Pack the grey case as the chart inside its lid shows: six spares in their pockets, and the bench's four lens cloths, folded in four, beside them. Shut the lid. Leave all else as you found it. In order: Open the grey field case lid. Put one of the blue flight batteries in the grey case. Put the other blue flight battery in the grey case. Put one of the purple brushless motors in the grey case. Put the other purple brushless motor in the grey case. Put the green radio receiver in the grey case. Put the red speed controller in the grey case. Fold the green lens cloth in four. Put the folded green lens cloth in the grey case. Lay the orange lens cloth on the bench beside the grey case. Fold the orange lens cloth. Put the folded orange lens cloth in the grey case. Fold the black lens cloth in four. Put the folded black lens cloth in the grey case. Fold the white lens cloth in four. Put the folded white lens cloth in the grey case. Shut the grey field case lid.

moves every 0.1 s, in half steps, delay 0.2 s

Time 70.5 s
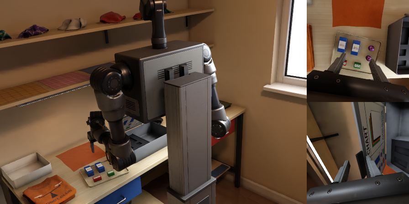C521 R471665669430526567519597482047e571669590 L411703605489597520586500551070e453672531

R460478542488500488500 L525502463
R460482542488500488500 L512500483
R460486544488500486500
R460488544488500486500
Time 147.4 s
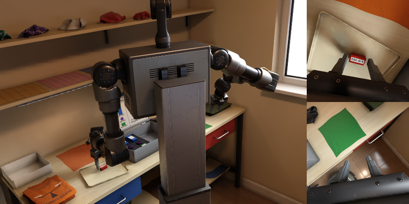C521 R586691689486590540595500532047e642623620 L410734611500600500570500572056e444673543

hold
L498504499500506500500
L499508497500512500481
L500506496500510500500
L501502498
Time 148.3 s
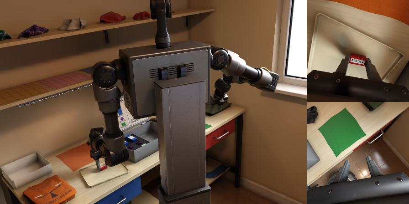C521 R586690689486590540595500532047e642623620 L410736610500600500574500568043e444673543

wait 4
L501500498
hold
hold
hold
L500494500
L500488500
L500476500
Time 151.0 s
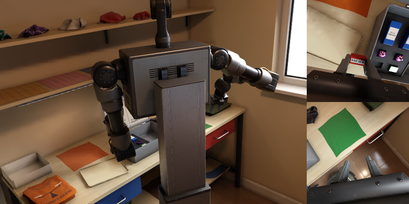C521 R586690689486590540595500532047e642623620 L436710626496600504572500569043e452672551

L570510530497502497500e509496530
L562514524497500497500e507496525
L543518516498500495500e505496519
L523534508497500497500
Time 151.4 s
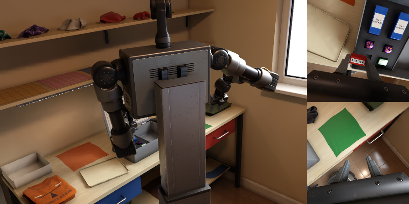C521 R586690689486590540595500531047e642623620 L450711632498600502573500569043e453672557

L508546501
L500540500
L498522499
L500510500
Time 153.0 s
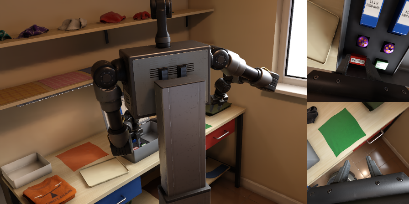C521 R586690689486590540595500532047e642623620 L456723634500600500573501569043e449672559

hold
hold
L500500500500500500510
L500500500500500500507
hold
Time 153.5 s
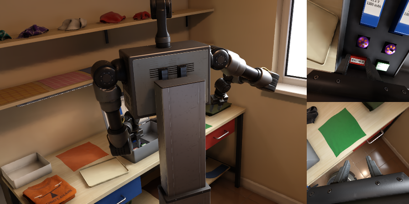C521 R586690689486590540595500532047e642623620 L456725634500600500573500569043e448672559

hold
hold
hold
L498490499
L498470499
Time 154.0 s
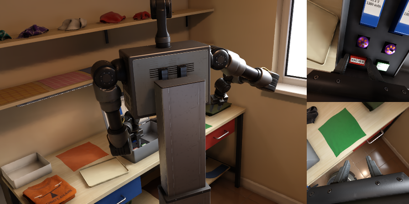C521 R586690689486590540595500532047e642623620 L456725635500600500573500569050e448672559

L500450500
L502434501502502501500
L500432500507504505500
L498440499512506512500
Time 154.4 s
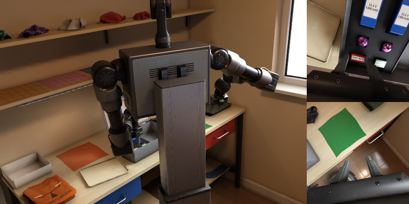C521 R586690689486590540595500532047e642623620 L456719635500600500573500569050e451671559

L496454494519506517500
L496466490521508518500
L498478490516506513500
L500490496
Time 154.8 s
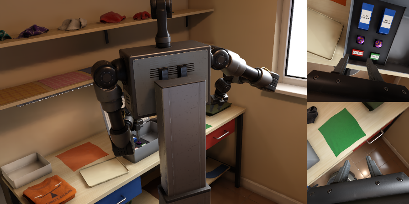C521 R586691689486590540595500532047e642623620 L456706634493599509575500566050e450672557

hold
L502500501500500500500
hold
hold
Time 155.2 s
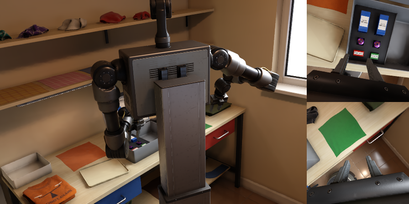C521 R586690689486590540595500532047e642623620 L456703633487598516577500564050e444672555

R476502494502486494494
R455508489505472489500
R444512489505466487500
R446510490505466487500
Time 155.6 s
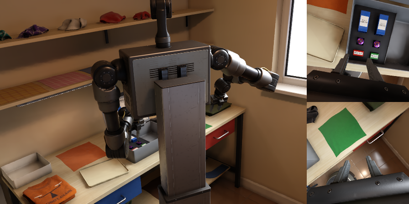C521 R585691688486590540594499535046e641624620 L456704633487598516577500564050e444672554

R446510488506466485500
R445510487506466485500
R445510487505464487500
R446510488505466487500
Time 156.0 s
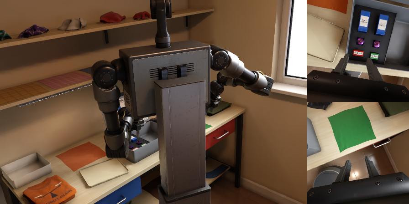C521 R573693686485590541582488556041e636630623 L456704633487598516577500564050e444672554

R445512487505466487500
R444512489505466487500
R446510490505466487500
R446510488505466487500
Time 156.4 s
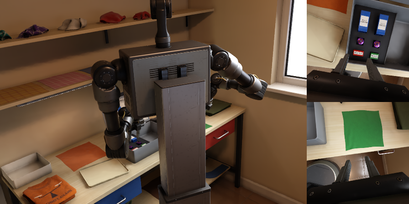C521 R562695683483590541563478574041e629636626 L456704633487598516577500564050e444672554

R447510486505466487500
R445510487507466488500
R446510488505466487500
R445510487505466487500e461514525
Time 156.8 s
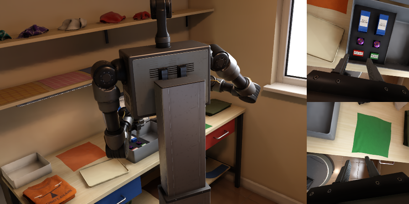C521 R550698681482590540541470586041e621641630 L456704633487598516577500564050e444672554

R446512488505466487500e466504529
R446512488505466487500e465506526
R446510488505466487500e458512521
R446510488505466487500e455516518
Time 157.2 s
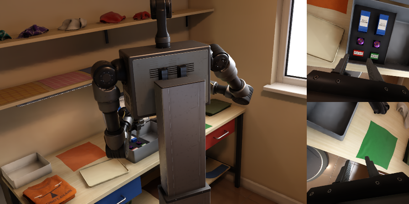C521 R539700678480590539515463592041e613644635 L456704633487598516577500564050e444672554

R445512485505466487500
R446512488505466487500
R445510487505466487500
R446510488506466485500
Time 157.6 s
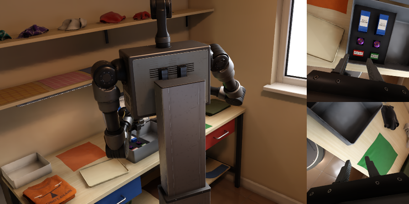C521 R528702675479590538489459591041e604647638 L456704633487598516577500564050e444672554

R447510486506466485500
R451510488505468487500
R466506492503480493500
R488502497501492498500
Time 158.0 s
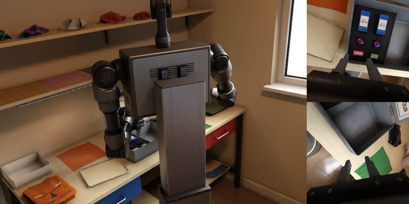C521 R517705673479591537462458583041e594650642 L456704633487598516577500564050e444672554

hold
hold
hold
hold
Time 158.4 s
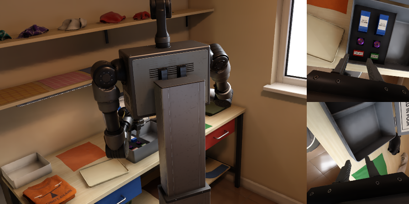C521 R512705672479591536454458578041e590650643 L456704633487598516577500564050e444672554

hold
B500500496
R500500500 B500500488
B500500478
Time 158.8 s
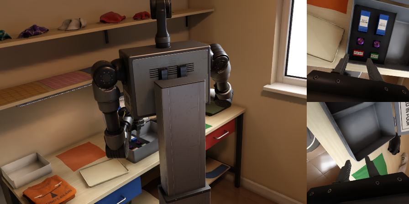C521 R513705672479591536454458578041e590650643 L456704633487598516577500564050e444672554

B500500469
R503500499 L502500501 B500500462
B500500454
L502500501500502500500 B500500447
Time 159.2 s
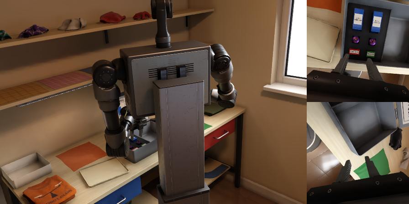C521 R520705671481591537458458581041e596650638 L461704636488598517580500559050e445672558

B500500440
R503500499 B500500434
B500500429
B500500425
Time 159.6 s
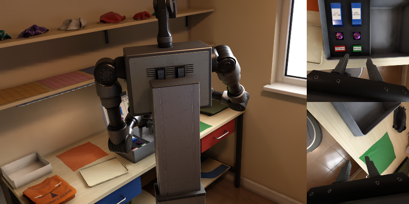C521 R539706668487591540472458586041e609650623 L475704643491598518589500545050e447672568

B500500423
B500500421
B500500418
B500500417
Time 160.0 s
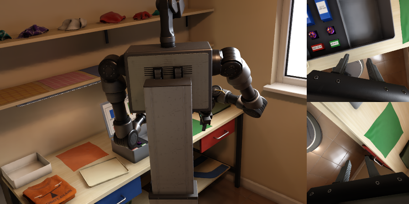C521 R565706659496591542492458590041e623650599 L497704648495598520597500524050e453672582

B500500418
B500500420
B500500423
B500500425
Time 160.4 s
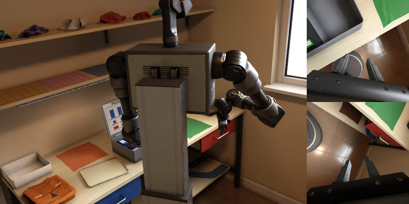C521 R591706641506591542514458590041e632650570 L522704648500598521600500500050e463672595

B500500429
B500500436
B500500442
B500500447
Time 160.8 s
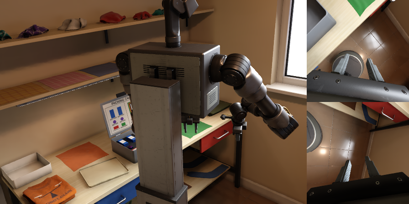C521 R609706621516591539534458584041e633650541 L544704642505598520597500477050e475672604

B500500455
R499498502 B500500463
B500500471
R499500502 B500500479
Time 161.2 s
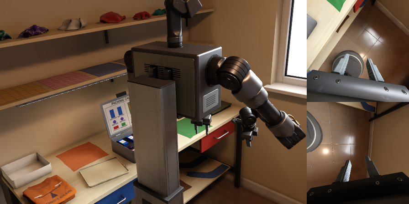C521 R620706604522591536547458577041e631650521 L559704635508598519592500461050e484672609

R499500502 L497500501 B500500489
R499500502
L497500501500498500500
R499500502
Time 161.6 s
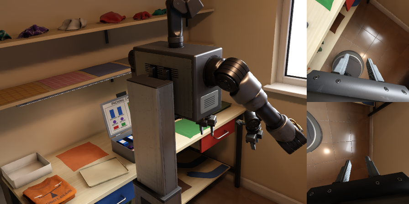C521 R623705596524591535552458574041e629650514 L565704632509598518590500455050e488672610

hold
hold
hold
B503500500
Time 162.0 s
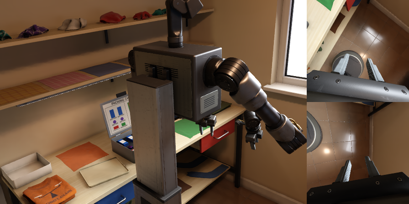C521 R623705597524591534552458574041e628650514 L564704632509598519590500456050e488672611

B511500500
B520500500
B529500500
B538500501
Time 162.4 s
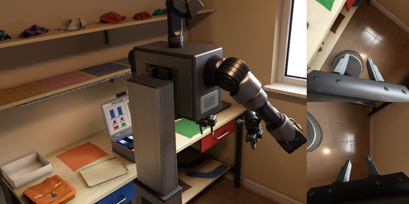C521 R624705598524591535552458574041e630650515 L565703633509598519590500456050e489672612

B546500501
B551500501
B557500501
B563500502
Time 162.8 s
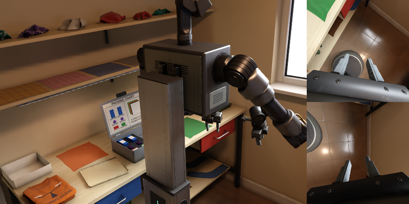C521 R636705609524591535552458574041e641650526 L577704644509598519590500456050e500672622

B566500502
B568500502
B569500502
B569500502
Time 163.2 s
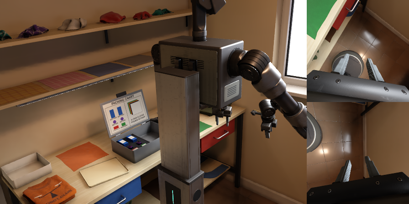C521 R655705627524591535552458574041e661650545 L596704662509598519590500457050e520672641

B567500501
B565500501
B561500501
B557500502
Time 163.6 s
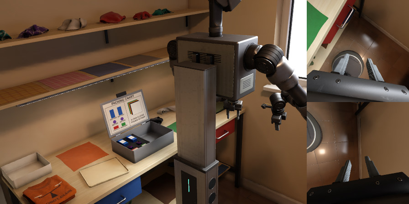C521 R677705649524591535551458575041e683650566 L617704684509598519590500457050e541672661

B552500501
B544500501
B536500501
B528500501
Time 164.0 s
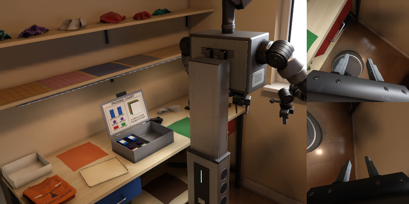C521 R695706667524591535551458575041e701650584 L636704701509598519591500458050e559672678

B519500500
B510500500
B503500502
B499500507
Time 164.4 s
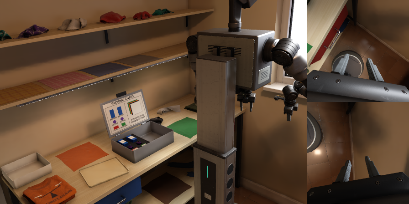C521 R704706676523591535551458575041e711650593 L645704710509598518591500458050e569672687

B499500514
B500500523
B500500531
R500502504 B500500538
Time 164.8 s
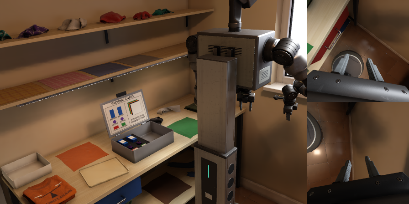C521 R703705678523591536549458576041e712650596 L643704711508598519591500460050e568672687

L497500501 B500500544
B500500552
B500500557
B500500562
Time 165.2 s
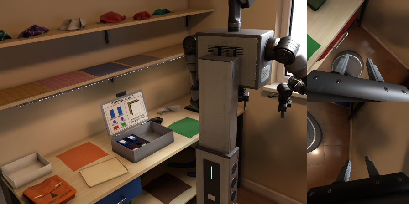C521 R697706691519591538541458581041e714650610 L633704717506598520595500470050e561672684

R499500502 L499500502 B500500567
B500500572
B500500576
L498500499 B500500579
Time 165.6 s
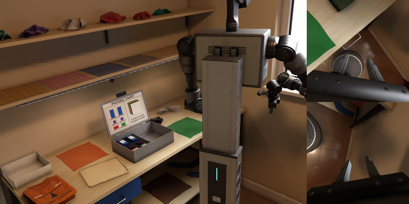C521 R683706709511591540525458587041e715650633 L616704723502598521599500488050e551672677

B500500581
B500500583
B500500583
B500500583
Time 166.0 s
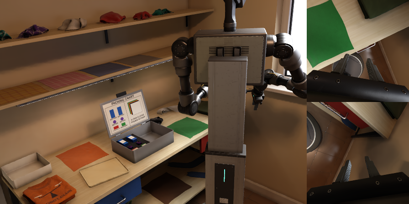C521 R661706728502591542504458591041e710650662 L592704726498598521599500512050e540672666

B500500583
R498498499 B500500581
B500500579
B500500576
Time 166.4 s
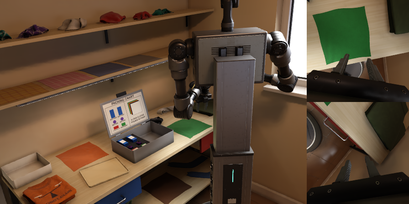C521 R633706742491591541481458589041e697650690 L567704723493598519593500536050e531672652

R500500500 B500500571
B500500568
B500500562
B500500558
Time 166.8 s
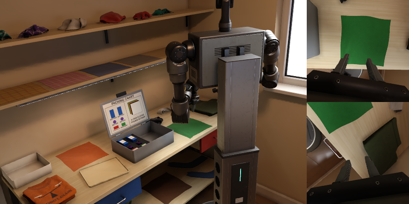C521 R605705749482591538461458582041e680650713 L545704715488598517582500557050e527672637

B500500551
B500500544
R502500501 L502500501 B500500537
B500500530
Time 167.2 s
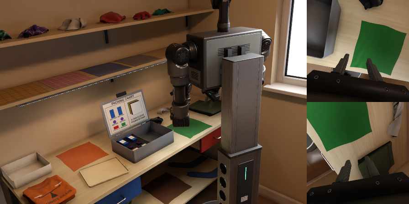C521 R583705749475591534447458574041e663650727 L530704705486598515571500571050e526672626

R503500499 B500500523
R503500499 B500500515
L502498501 B500500507
R502500501
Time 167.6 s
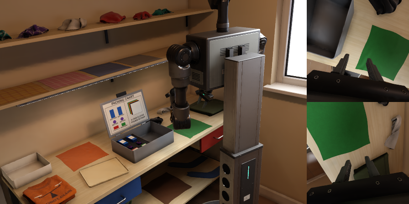C521 R571706748472591532440458568041e653650734 L523704699484598513564500577050e526672620

hold
L500500500
hold
hold
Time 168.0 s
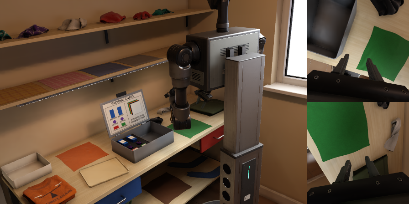C521 R570706748472591531439458567041e652650734 L523704698484598513563500578050e527672619

R491504507499500497495 L502500510499514502486
R481510514495500496500 L508502521496530505500
R477514518493500495500 L508504527495536507500
R477516518493500495500 L505508528495536507500
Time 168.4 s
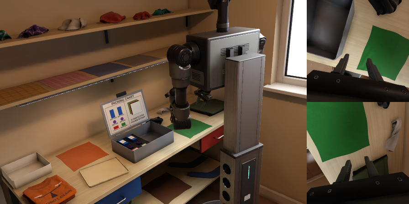C521 R569706748473591531439459568035e651650735 L523704699484598514568501573045e527672619

R478514517495500496500 L503508528496538505500
R478514515495500496500 L504508526496538505500
R480514516493498495500 L502510525496536505500
R480516516493498495500 L500512526495536507500
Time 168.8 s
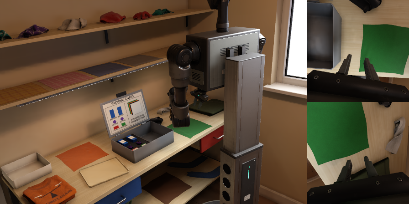C521 R564709752476593527438464569036e645649736 L524705705484598514585507552036e526672625

R480516517495500496500 L499514528495536507500
R482518516495500496500 L497516527496536505500
R483516514495500496500 L496516524496536505500
R484516513496500494500 L493516525498536506500
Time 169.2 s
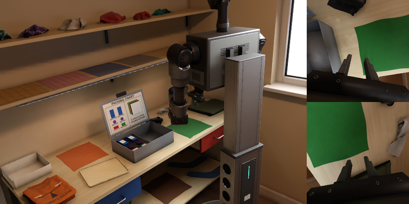C521 R560713755479595523436469570036e638648738 L524708711483597515595512528036e524670630

R484516513496500494500 L492518525498536506500
R485518515493500495500 L488518523495536507500
R485520515492500494500 L486520522495536507500
R487520514492500492500 L488520523496536505500
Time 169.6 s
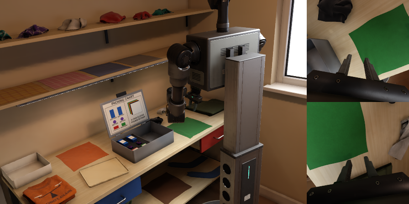C521 R557717758483597519435475571036e632647739 L523712716483597517599517502036e520669635

R488520512492500492500 L487520521493536501500
R488520512492500492500 L485522520490536498500
R488520512492500494500 L485524520489534495500
R488522512492500494500 L484528522488534493500
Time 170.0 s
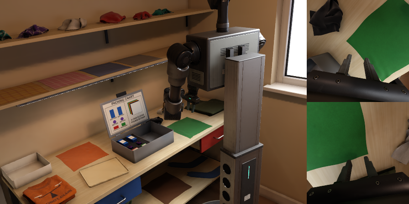C521 R554721761488598513434482573036e624645740 L520716721485598517595519475036e515667640

R488522512492500492500 L482530523488534493500
R489524511492500492500 L480534522487534495500e464468554
R489524511492500492500 L478536521487534495500
R489526511492500492500 L477538523487534495500
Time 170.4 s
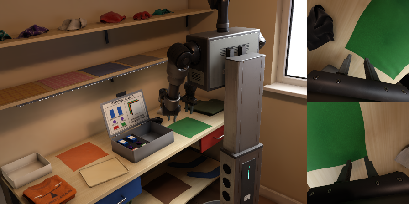C521 R552726764493600507433490573036e615642740 L516722725493599511586511451036e512663648

R488524512492500492500 L477538523488534493500
R493526510492500492500 L476538520489532495500
R498528506 L484536513493520497500
R499530502 L494534504
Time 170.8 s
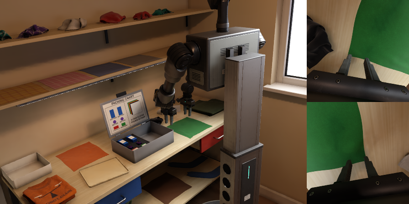C521 R549731766499600501432498574036e602637739 L511731730499600502572502430036e504655660

R502528501 L500526500
R502520501 L501520498
R500514500e493502491 L500514500
R498510499 L500510500
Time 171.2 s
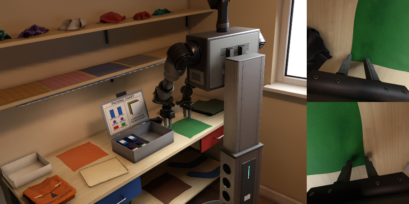C521 R549737767500600500432500574036e591633734 L510737731500600500568500426036e503650666

R502506501
hold
hold
hold
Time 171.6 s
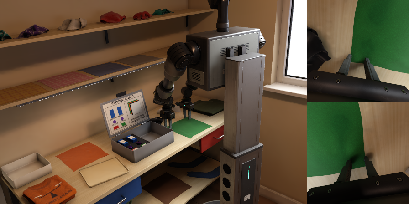C521 R549738767500600500432500574036e590633733 L510738731500600500568500426036e504649667

R500502500500500500493 L500504500500500500493
hold
hold
hold
hold
